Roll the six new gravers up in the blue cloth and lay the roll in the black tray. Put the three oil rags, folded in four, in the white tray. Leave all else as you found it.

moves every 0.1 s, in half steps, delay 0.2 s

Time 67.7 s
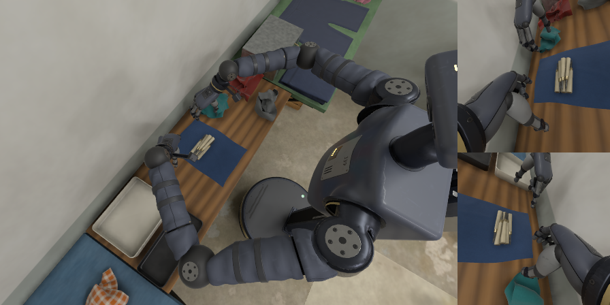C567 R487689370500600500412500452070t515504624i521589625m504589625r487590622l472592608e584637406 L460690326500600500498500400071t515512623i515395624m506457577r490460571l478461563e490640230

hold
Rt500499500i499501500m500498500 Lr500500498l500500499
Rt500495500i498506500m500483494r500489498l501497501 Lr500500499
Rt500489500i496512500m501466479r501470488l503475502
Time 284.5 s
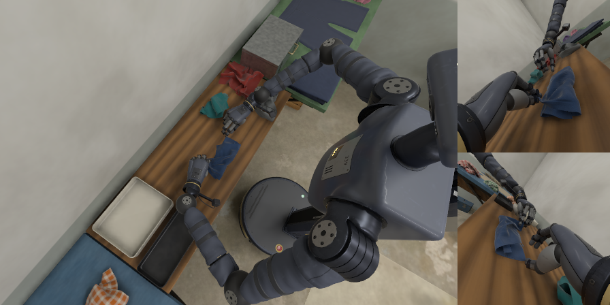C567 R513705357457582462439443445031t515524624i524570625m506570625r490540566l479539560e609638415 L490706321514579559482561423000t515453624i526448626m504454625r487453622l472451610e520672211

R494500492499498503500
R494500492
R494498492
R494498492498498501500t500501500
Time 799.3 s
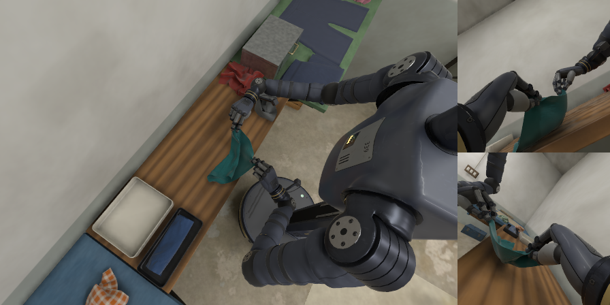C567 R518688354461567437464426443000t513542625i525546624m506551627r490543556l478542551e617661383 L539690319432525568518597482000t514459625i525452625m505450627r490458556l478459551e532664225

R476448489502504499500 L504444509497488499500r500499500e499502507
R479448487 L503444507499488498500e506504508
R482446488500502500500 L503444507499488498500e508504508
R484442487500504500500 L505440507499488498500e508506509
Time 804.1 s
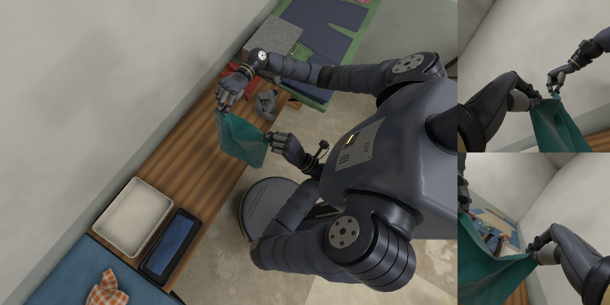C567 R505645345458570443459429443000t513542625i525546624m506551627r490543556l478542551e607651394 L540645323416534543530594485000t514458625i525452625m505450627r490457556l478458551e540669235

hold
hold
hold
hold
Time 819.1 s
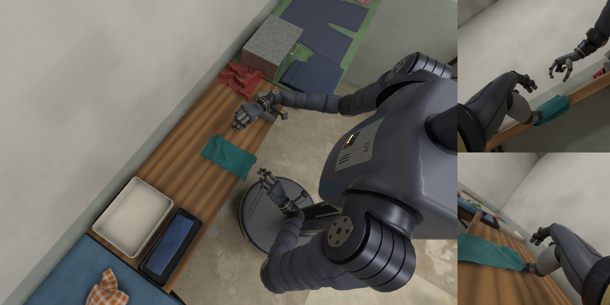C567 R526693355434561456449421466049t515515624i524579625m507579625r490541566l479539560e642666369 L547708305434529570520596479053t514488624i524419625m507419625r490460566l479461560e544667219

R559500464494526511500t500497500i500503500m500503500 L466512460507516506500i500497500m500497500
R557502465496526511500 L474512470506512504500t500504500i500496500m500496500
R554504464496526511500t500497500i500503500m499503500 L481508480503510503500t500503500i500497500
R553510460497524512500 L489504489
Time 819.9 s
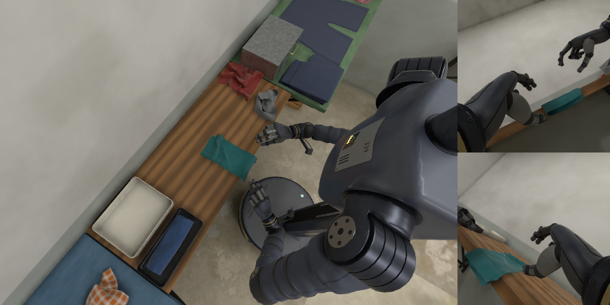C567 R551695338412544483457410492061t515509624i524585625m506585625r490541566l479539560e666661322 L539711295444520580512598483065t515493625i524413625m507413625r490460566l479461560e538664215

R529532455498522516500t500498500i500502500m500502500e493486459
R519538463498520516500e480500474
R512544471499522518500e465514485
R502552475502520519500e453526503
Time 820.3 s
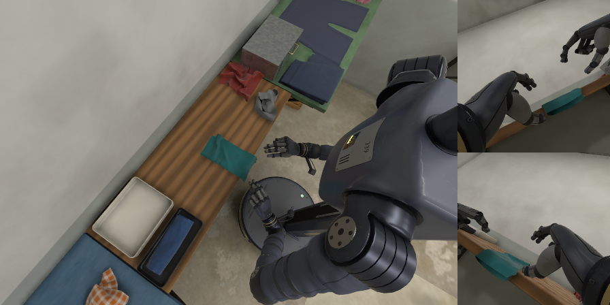C567 R558702330405533499467405500065t515507624i524587625m506587625r490541566l479539560e663658309 L539711295444520580512598483065t515493625i524413625m507413625r490460566l479461560e538664215

R498554481503516516500e444532511
R498534490502510510500e461522506
R498512496
hold
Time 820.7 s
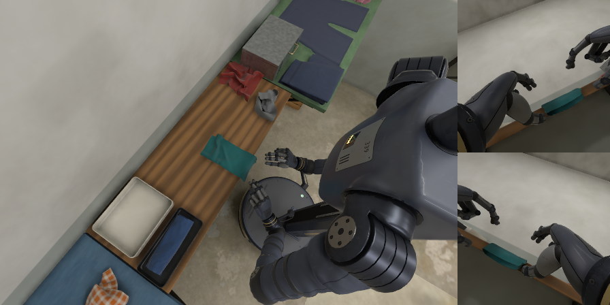C567 R558711326403521512479402502065t515507624i524587625m506587625r490541566l479539560e653663310 L539712296444521580512598483065t515493625i524413625m507413625r490460566l479461560e538664215

hold
R490506498501496502500 L498506512502502499500m500499500
R479514496500494504500t500499500i500501500m500501500 L494514522503504501500t500501500i500499500
R470518496501492506500 L490518533503504503500
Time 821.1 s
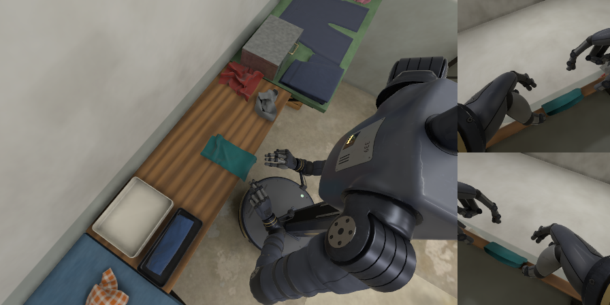C567 R557712325403520511480402502065t515507624i524587625m506587625r490541566l479539560e652664311 L539712296444520581512598484065t515493625i524413625m507413625r490460566l479461560e538664216

R465520495501492506500 L489520535503504503500
R464518498500492504500 L486518534503504503500
R465514500500492504500 L485514530503504503500
R469510504 L482508525
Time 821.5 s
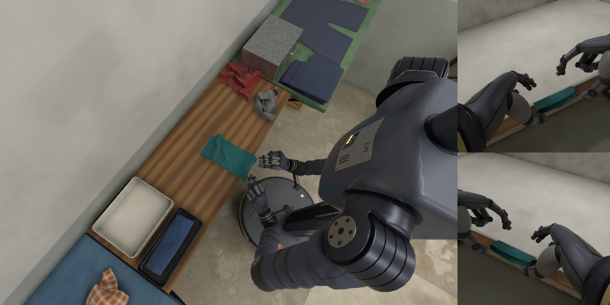C567 R550716324401515505485401501067t514506624i524588625m506588625r490541566l479539560e642668316 L537716304447516583509599486067t515494625i524412625m507412625r490460566l479461560e540667224

R474504511 L479504518
R478500514500500500500 L478500514
R478498514 L478498514
R480498513e489504515 L480498513
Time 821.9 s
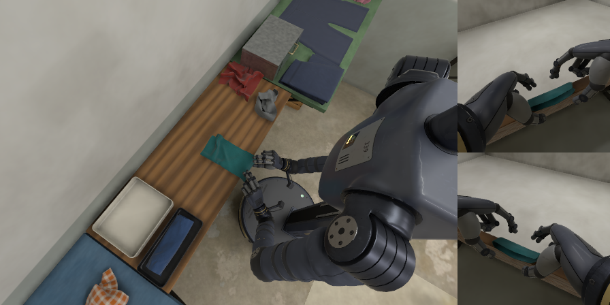C567 R544717326401514503486401501067t514506624i524588625m506588625r490541566l479539560e636671319 L532717308447515584508599487067t515494625i524412625m507412625r490460566l479461560e539668228

R483498512e494504516 L483498512
R488496507e499502507 L488494507
R494492502t501501500i500499500m500499500e507500501 L494490502i500501500
R502488499e516498497 L501488497t500495500i500503500m500503500r500500499l500500499
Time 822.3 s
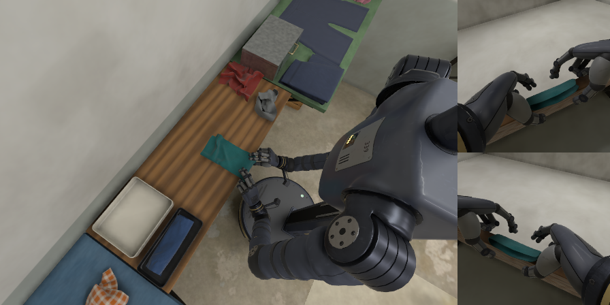C567 R540716329401514503486401501067t514506624i524588625m506588625r490541566l479539560e634671321 L528716311447515584508599487067t515494625i524412625m507412625r490460566l479461560e537667229

R506486498t500503500i500497500m500497500e520496496 L505486496t500497500r500499500l500500499
R509486496t500506500 L509488496t500496500
R513490494t500512500i500495500m500495500r500500497l501501498 L513490494t500489500i499505500m499505500r500499498l500500498
R510488493t501520499i499493500m500493499l501500497 L512490493t501480499i499508500m499508499r500500497l501500497
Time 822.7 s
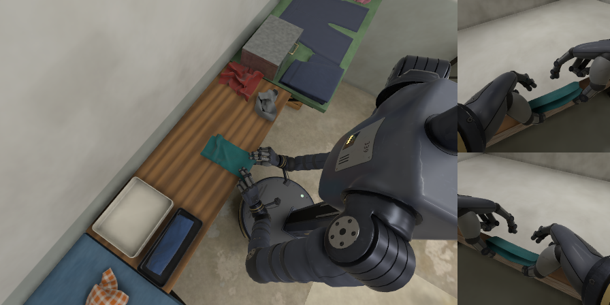C567 R541714328401514503486401501065t515506624i524585625m506586625r490541566l479539560e638671320 L529714310447516584508599487065t515495624i524415625m507415625r490460566l479461559e535666227

R508488494t500516499r500500497l501500497 L508488492t501480499i499508500r500500497
R506488498t501517498i499493500m500493499r500500497l500500497 L505488496t501482497i500509499m500508498r500500497l501499497
R504488498i500494499m500494499e514496503 L506486498502502499500t500483497i500505499m500505499r500500497
R507490497t500512498i500491499m500492499r500500497l500500498 L508486494t501476496i500506499m500506499r500500497l500500498
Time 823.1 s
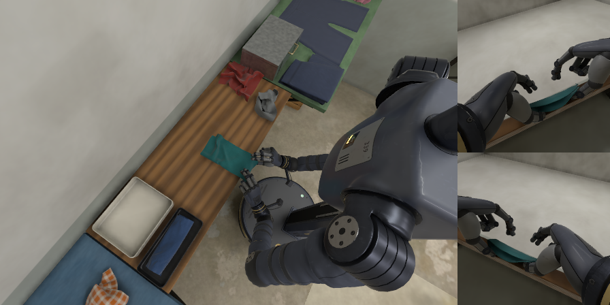C567 R542712327401514503486401501041t516523623i523578625m506578624r490541562l479539556e642670318 L531712309447516583508599486051t516490625i523424625m506424624r490459562l479461556e535666225

R511492495t499494501i501498500m500498501r500500505l500500504 L509488492t500480497i500505500m500505500r500500497l500500498
R508496494t499495502m500501502 L508494494t500489498i500507499m500507499l500500498
R507498495t499490502m500501502r500500502l500500502 L507496497t499511503i501497501m501498502r500499505l500501506
Rr499500502l500500502 Lr500500507
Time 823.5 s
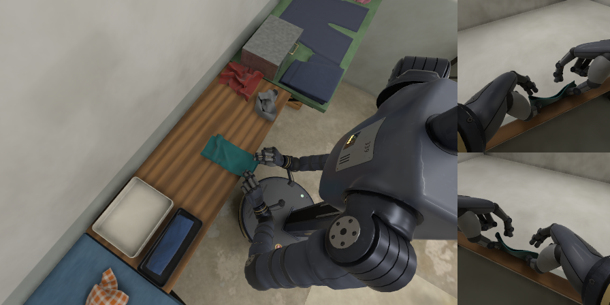C567 R544710326401514503486401501035t515524624i524573625m506574625r491540565l479539559e644669318 L533710308448516584509599487019t516466621i523433624m506432623r490459559l479460553e534665223

Rl500500501 Lm500495502
Rt500499500
L500500500
hold
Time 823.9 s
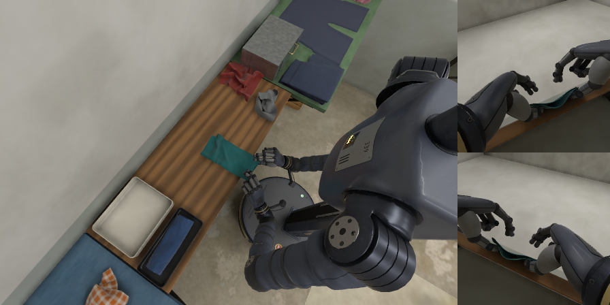C567 R545710326401514503486401501038t515520624i524573625m506573626r490540566l478539560e645669318 L533710308448515584509599487038t515480625i524427625m506427625r490459566l479461560e534665223

Rt500503500i500497500m500498500 Lt500497500i500503500m500503500
Rt500505499i500499500m500497499r500500499 Lt500494499i500502500m500502500
R500502500t500503500i500498500m500496500r501500500 L500502500t500495500i500503500m500503500
R500504500t500502500m500498500 L500504500t500496500
R500504500t501507499i500496500m500496499r500500498l500500498 L500504500t500492498i499505499m500504499r500500498l500499498
R500506500t500504500i500496500m500496500r499500500l501500500 L500506500t500499500i500502500m500502500r500500501l500499500
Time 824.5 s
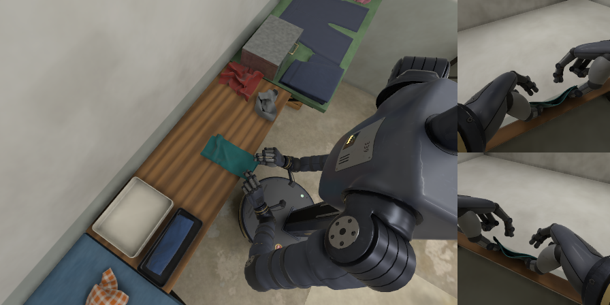C567 R545710326401514503486401501032t515524624i524572625m506570625r490540566l479539560e644669318 L533710308448515584508599487030t515475624i524429625m506429625r490459566l479461560e535665223

R498506501i500496500m500495500 L500506500t500495499i500503499m500503499r500500499l500500499
R498506501t499501501i500496501m500496501r500500501l500500501 L498506501t499501501i500501501m500502501r500500501l500500501
R498506501t500503500i500496500m500495500 L498506501t500498501i500503501m500504501
R499506503t500504500i500495500m500495500 L500506500t500498501i500503501m500504501
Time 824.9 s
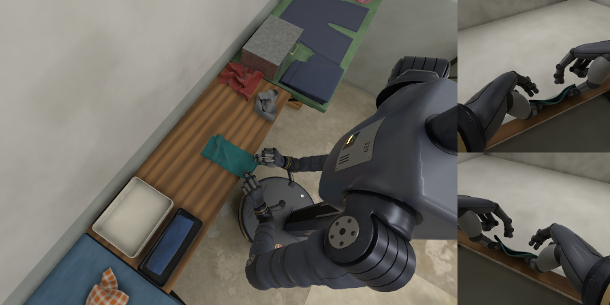C567 R544711326401514503486401501023t515528624i524567625m506565625r490540566l479539559e643669319 L533711308448515584509599487022t515470624i524433625m506433625r490460565l478461559e535666224

R501504502t500504500i500494500m500494500 L500504500t500496500i500506500m500505500
R500504500t500504500i500495500m500496500 L498504501t500495500i500507500m500506500
R500504500t500504500i500495500 L498504501t500495500i500507500m500506500
Rt500501499i500498499m500498499 L500502500t500494499i500504499m500503499
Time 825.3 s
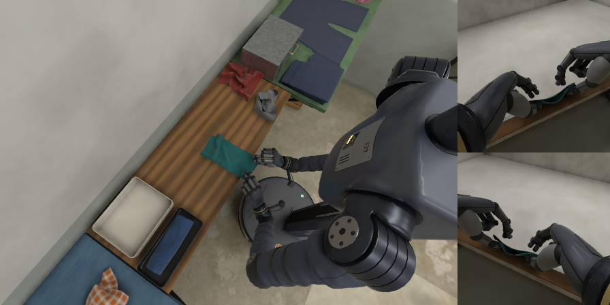C567 R544712326401514503486401501013t515532624i524561626m506559626r490540566l478539560e642670319 L533712308448515584508599487015t515468625i524438626m506438626r490459566l478461559e536666224

Rt500506498i499496498m500496498r500500499l501500499 Lt500498500m500502500
R500500500t500502500i500496500m500497500r500500501l501500500 Lt500497500i500505500m500505500
R500502500i500497501m500496501 L500500500t500497500i500504500
Rt500501501i500498501m500497501r500500501 L500502500t500496500i500505500m500506500
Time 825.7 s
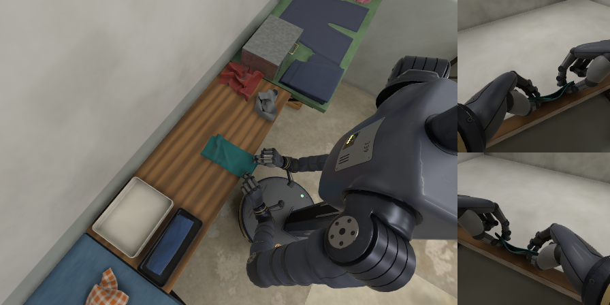C567 R544713326401514503486401501004t515537623i523556624m506555624r490540565l479539559e642670319 L533713308448515584509599487005t515463624i524443625m506442626r490459566l478461559e536666225

Rt500503501i500495500m500495500 Lt500495500i500506499m500506499
Rt500504501i500494500m500494500 Lm500507499
Rt500506500i500494499 Li499506499
Rt500509499i500494498 Lt500488496i498505498m500506496
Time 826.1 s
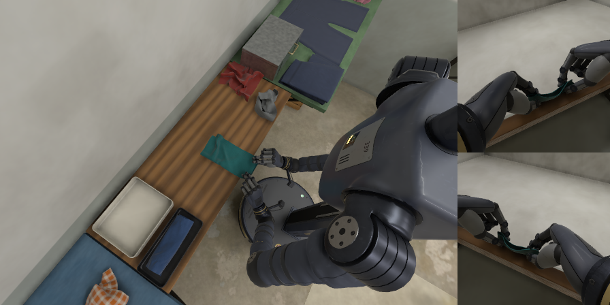C567 R544713326401514503486401501000t515537625i524552626m507551627r490540567l479539560e641670319 L533713308448515584509599487000t515462626i525448626m506448627r490459566l478461559e536666225

Rt500510497i499496499m499495497r500500499 Lt501479492i497509496m499510494r500500497l501500498
Rt501519493i497493497m499490494r500500497l500500498 Lt502472489i496512495m498513492
Rt502527489i496490495m498486492l500500497 Lt502474489r500500497l501499497
Rt503528489i496488495m498485492r500500497 Lr500500497
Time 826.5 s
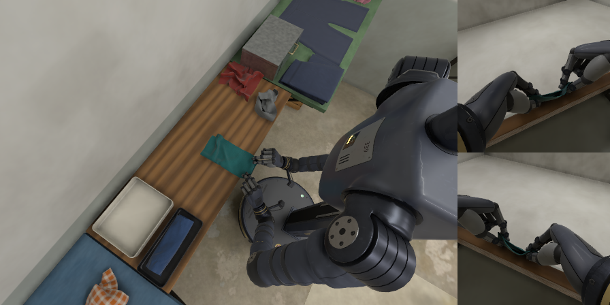C567 R544713326401514503486401501000t515537626i524549625m507551627r490540566l479539560e641670319 L533713308448515584509599487000t515461625i524448626m507447627r490459564l479461558e536666225

Rr500500497l501500497 Ll500500498
Rr500500497 Lr500500497l500500498
Rr500500497l501501498 Lr500500497l500500498
Rr500500497l500500498 Ll500499498
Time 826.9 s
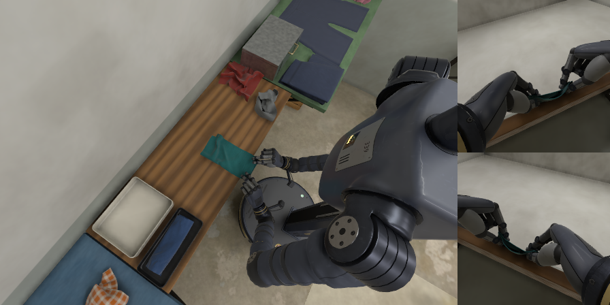C567 R544713326401514503486401501000t514537626i524548625m506550627r490540562l479539556e641670319 L533713308448515584508599487000t514460625i524448626m501449626r490460561l479460556e536666225

R498496501l500500498 L498496501r500499497l500499498
R495478504499494494500r500501497l500500498 L494478502495498498500l500499498
R491454508499488487500l500501498 L490454507491498495500l500499498
R487438510498486486500 L486438508489498494500r499499499
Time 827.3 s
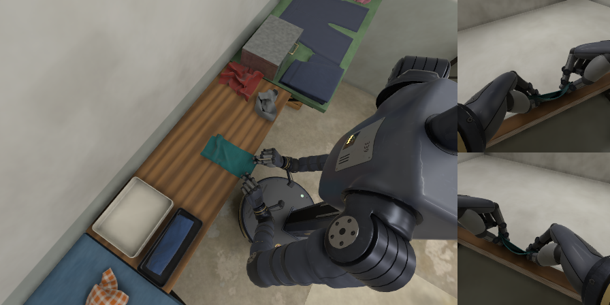C567 R544712326401515503485401501000t514537626i524547625m506550627r490540559l479539553e644669319 L532712308448516584509599486000t515460625i524448626m501449626r490459558l479459553e534665223

R483432512497486484500r499501499l500501499e551482498 L483432512488498492500e454460459
R480434515499490483500l500501499e539484494 L480434513488498492500r499499499e457462466
R477438517498494486500r500501499 L478440514488498492500r500499499e465464469
R475440517496494486500r500502499 L476442515490498491500
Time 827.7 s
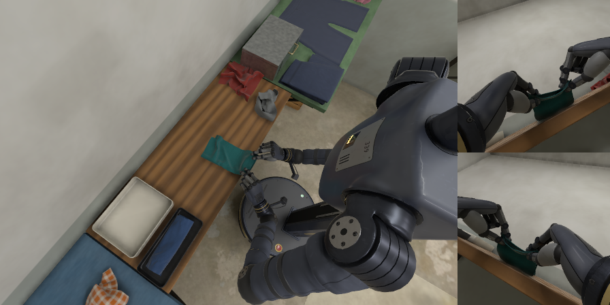C567 R540699328404527492473404500000t514537626i524547625m506550627r490541557l478541551e655665319 L529699310447527581515596478000t516459625i524447626m502451625r490458556l478458551e525657214

R473442518496494486500 L472442516491498493500
R469444520499496487500 L471442519491498493500m503509495
R467444520499498487500 L469444520491498493500
R467446520497498488500 L467446520489498494500
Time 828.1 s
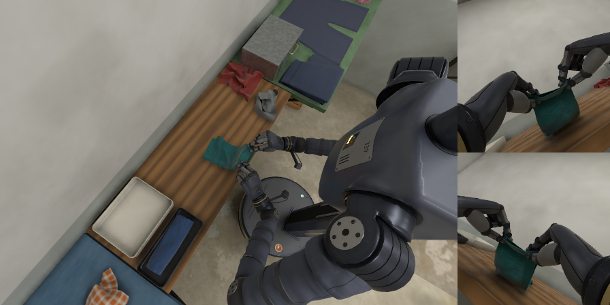C567 R534686332408537487462407500000t514537626i524547625m506550627r490543556l478541551e659665326 L523686313448537577521593470000t516458625i524447626m502452625r490457556l478458551e519650208

R469448520495496489500 L467448520489498494500
R469450520497496488500 L465450519491500493500m501510494e472470495
R467450520497498488500 L465450519491500493500e471468497
R464450518495500489500 L462450518491500493500
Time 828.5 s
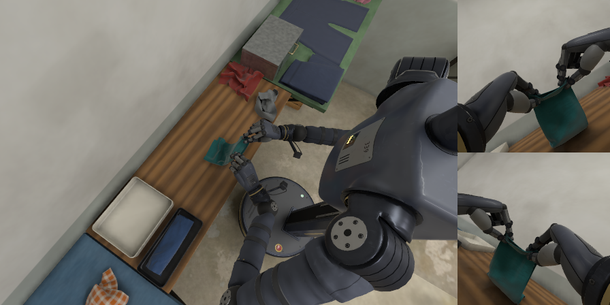C567 R527675336412546484454411501000t514537626i524547625m506550627r490543556l478541551e657667342 L516675318449546573526589462000t517458625i524447626m504451625r490457556l478458551e514643206

R462450514495502489500 L460450517491502493500t501477490
R461450510495504489500 L456450514491504493500
R459452511495506489500 L454450513491504493500
R458454509495508489500e428480590 L453454512491504493500
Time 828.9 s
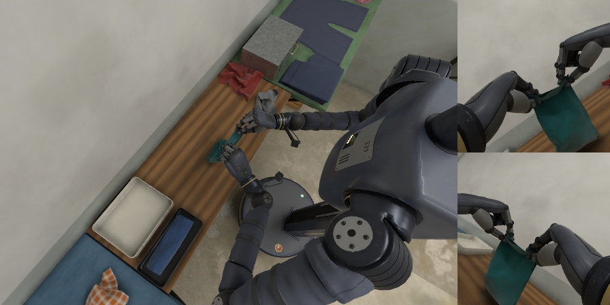C567 R519664340417553483446416504000t514537626i524547625m506550627r490543556l478541551e648666366 L507664322453554570531584455000t516458625i524447626m503451625r490457556l478458551e508636204

R459456505495508489500 L450456511491504495500
R459460505496508491500 L449460509491504495500
R460464502496510491500 L450464506492506497500e478452494
R457468497495510493500 L448466505494506496500
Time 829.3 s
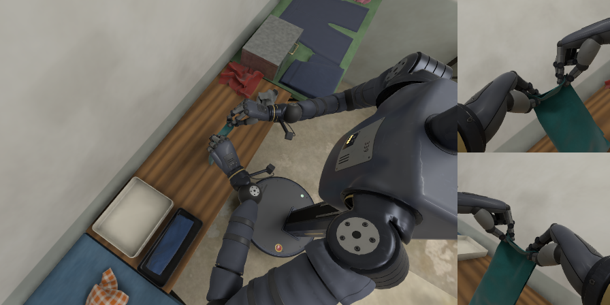C567 R510654341420559486440421510000t514537626i524547625m506550627r490543556l478541551e631662381 L496654324458561567533579449000t516458625i524447626m503451625r490457556l478458551e503626203

R455470491495512493500 L442470503494506496500
R450470485495516493500 L436472497495508498500
R443472474498518494500 L429472491495512498500
R440474467498518494500 L425472487495512498500
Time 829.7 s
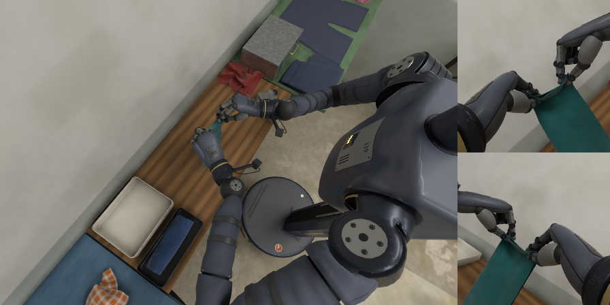C567 R500647340423563490437425519000t514537626i524547625m506550627r490543556l478541551e615663379 L485647325463566566532575443000t516458625i524447626m503451625r490457556l478458551e500617200

R439474465496518495500 L425474482495512498500
R444478465497518497500e420494450 L429478482497512497500
R452480468497518499500e430488454 L439482485497510497500
R463486475497514499500 L453488487496508500500
